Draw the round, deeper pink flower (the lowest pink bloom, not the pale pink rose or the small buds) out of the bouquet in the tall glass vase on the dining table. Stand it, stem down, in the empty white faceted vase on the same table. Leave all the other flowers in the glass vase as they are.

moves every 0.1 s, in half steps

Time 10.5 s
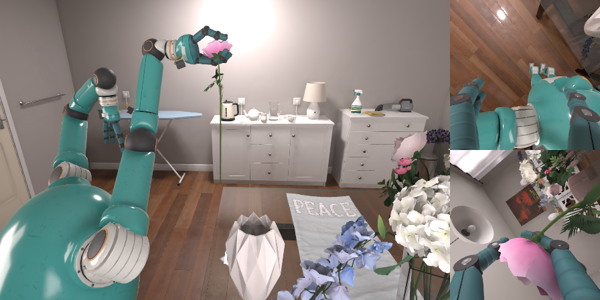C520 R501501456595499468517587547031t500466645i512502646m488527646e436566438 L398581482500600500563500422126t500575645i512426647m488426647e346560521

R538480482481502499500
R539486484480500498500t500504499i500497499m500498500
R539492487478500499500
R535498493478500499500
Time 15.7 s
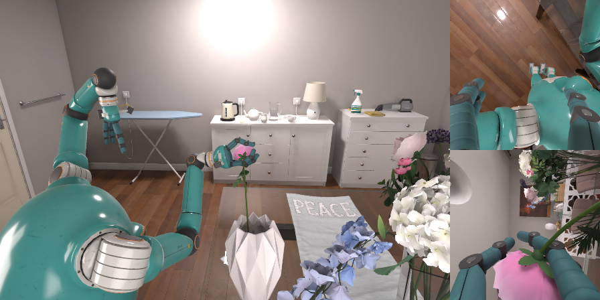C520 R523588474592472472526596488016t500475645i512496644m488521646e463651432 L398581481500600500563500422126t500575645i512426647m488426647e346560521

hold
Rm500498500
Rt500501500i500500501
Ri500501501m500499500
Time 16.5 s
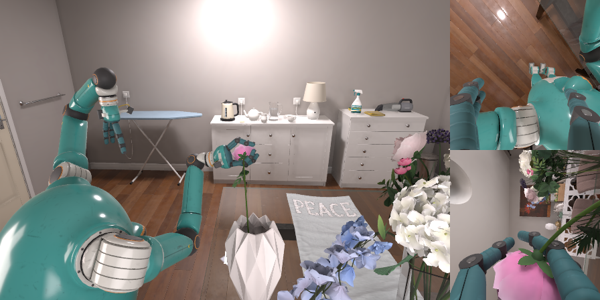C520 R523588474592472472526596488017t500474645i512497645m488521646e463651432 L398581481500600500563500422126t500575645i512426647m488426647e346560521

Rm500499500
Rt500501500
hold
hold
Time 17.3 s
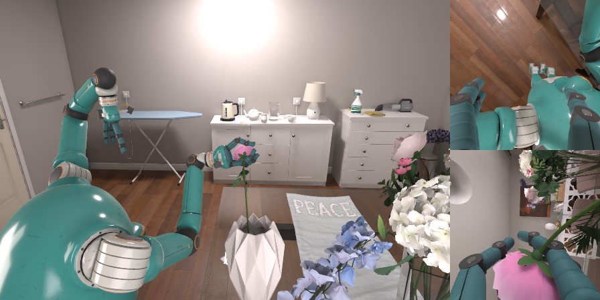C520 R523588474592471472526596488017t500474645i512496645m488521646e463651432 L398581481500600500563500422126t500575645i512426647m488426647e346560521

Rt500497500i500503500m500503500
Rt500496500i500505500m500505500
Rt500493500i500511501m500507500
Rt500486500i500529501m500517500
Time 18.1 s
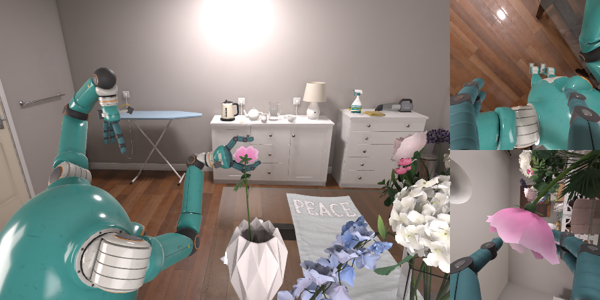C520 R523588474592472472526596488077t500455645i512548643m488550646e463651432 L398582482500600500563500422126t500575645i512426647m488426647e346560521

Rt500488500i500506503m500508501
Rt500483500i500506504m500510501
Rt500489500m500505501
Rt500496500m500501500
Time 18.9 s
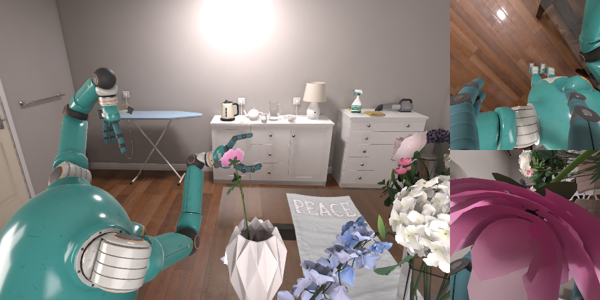C520 R523588474592472472526596488102t500440646i512559647m488559647e463651432 L398581482500600500563500422126t500575645i512426647m488426647e346560521

R489504504t500490500i500511500m500511500e502500499
R476508507t500491500e506500499
R464510509
R454508508t500498500e486502504
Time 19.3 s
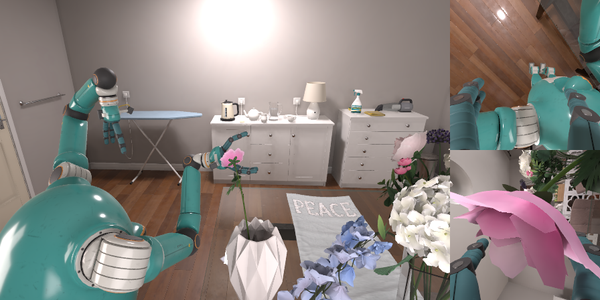C520 R518590475592472472526596488123t500430646i512570647m488570646e463651432 L398582482500600500563500422126t500575645i512426647m488426647e346560521

R440502504e478500506
R431490496
R432472482
R438456469e498490508
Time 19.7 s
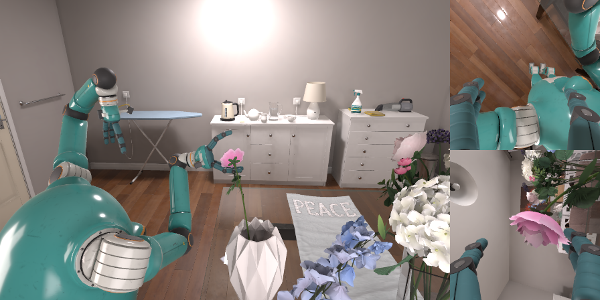C520 R504587474592472472526596488124t500429646i512570647m488570646e457651433 L398581482500600500563500422126t500575645i512426647m488426647e346560521

R452444461e514482508
R466442457e509482508
R477448460
R485460470
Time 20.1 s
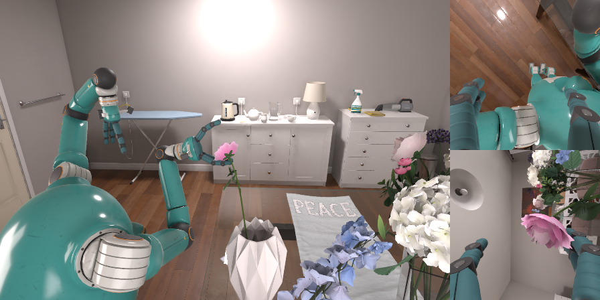C520 R496575465592472472526596488124t500429646i512570647m488570646e458648435 L398581481500600500563500422126t500575645i512426647m488426647e346560521

R490472478
R495484487
hold
R500498500
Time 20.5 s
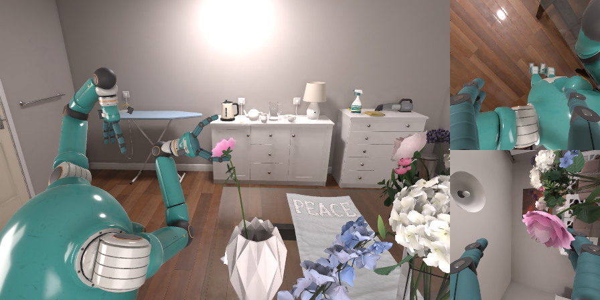C520 R494571462592472472526596488124t500429646i512570647m488570646e458646436 L398581482500600500563500422126t500575645i512426647m488426647e346560521

hold
R500500500
hold
R500504500t500496500i500504500m500504500
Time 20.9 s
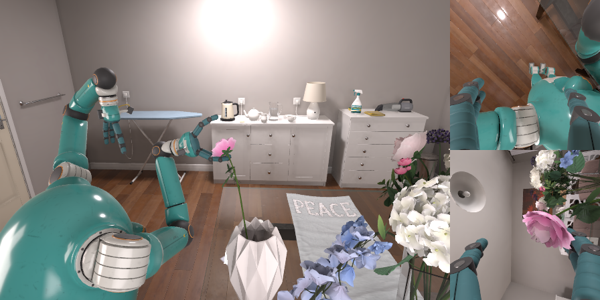C520 R494571462592472471526596488124t500429646i512570647m488570646e458646436 L398581482500600500563500422126t500575645i512426647m488426647e346560521

R498514501
R497524502
R497532502
R495534503
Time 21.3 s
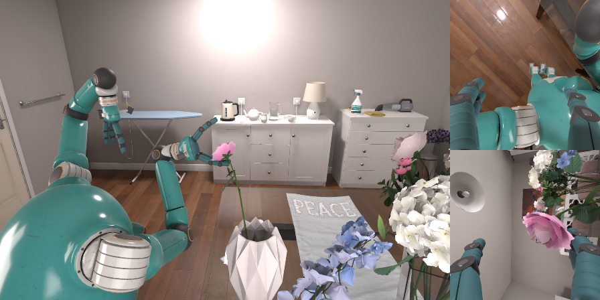C520 R494576462592472472526596488126t500425645i512575646m488575646e457650434 L398581482500600500563500422126t500575645i512426647m488426647e346560521

R493534504
R491534505e498518489
R491534505
R491532508
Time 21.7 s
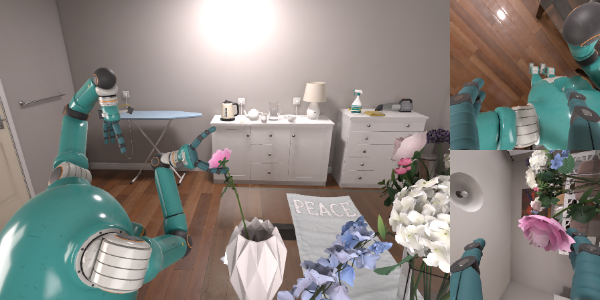C520 R492584463592472472526596488126t500425646i512575646m488574646e456654432 L398582482500600500563500422126t500575645i512426647m488426647e346560521

R487530510500498500500
R483530514500494500500
R478530517500488500500
R472528523500484500500
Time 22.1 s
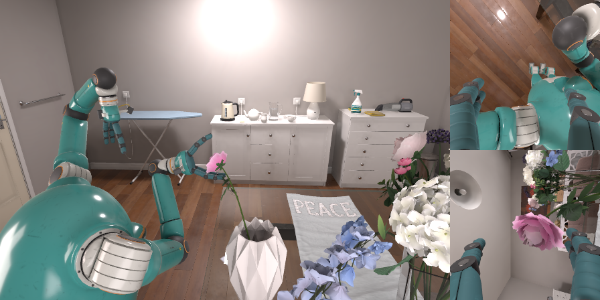C520 R489590466592471475527596489126t500425646i512574646m488574646e453658430 L398581482500600500563500422126t500575645i512426647m488426647e346560521

R464526530500480500500
R456522537500478500500e477510497
R451516542500478500500e476500502
R452510544500484500500e477490509
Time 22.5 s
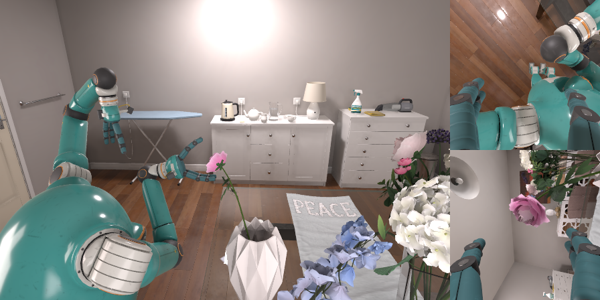C520 R479595474595471491528596493126t500425646i512574646m488574646e448660429 L398581482500600500563500422126t500575645i512426647m488426647e346560521

R456504539500490500500e489478518
R465502532498494501500e502474520
R478500522e505478516
R488498511e504484511
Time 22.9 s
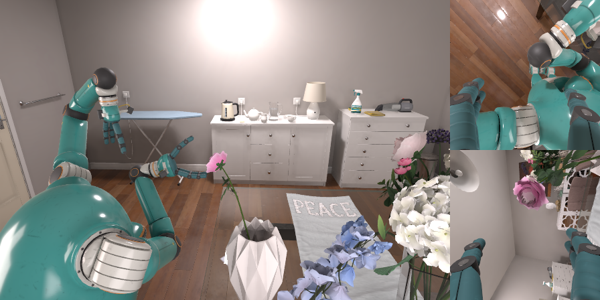C520 R471596481596471496528596494126t500425646i512574646m488574646e447655432 L398582482500600500563500422126t500575645i512426647m488426647e346560521

R496500505
hold
R500500500
hold
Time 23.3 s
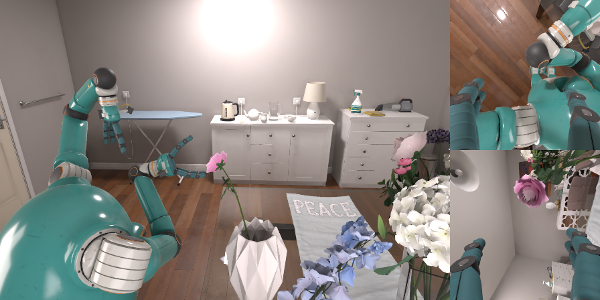C520 R470596482596472496528596494126t500425646i512574646m488574646e448655433 L398581482500600500563500422126t500575645i512426647m488426647e346560521

hold
hold
hold
hold
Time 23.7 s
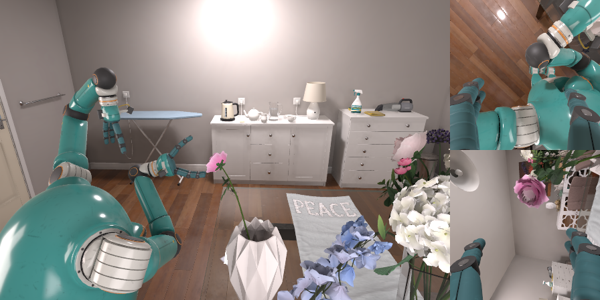C520 R470596482596472496528596494126t500425646i512574646m488574646e447655433 L398581482500600500563500422126t500575645i512426647m488426647e346560521

hold
hold
hold
hold
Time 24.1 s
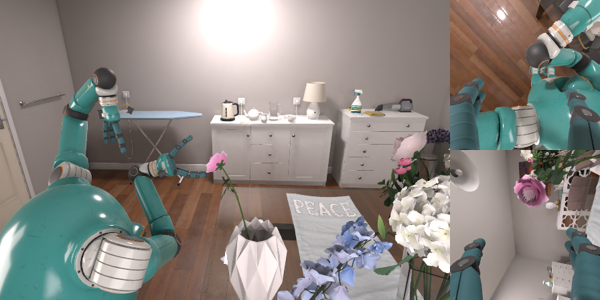C520 R470596482596472496528596494126t500425646i512574646m488574646e447655433 L398581482500600500563500422126t500575645i512426647m488426647e346560521

hold
hold
hold
hold
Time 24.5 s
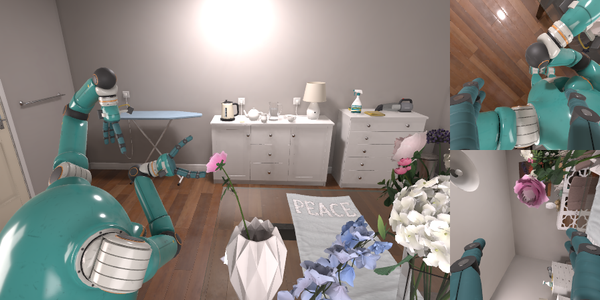C520 R470596482596472496528596494126t500425646i512574646m488574646e447655433 L398581482500600500563500422126t500575645i512426647m488426647e346560521

done
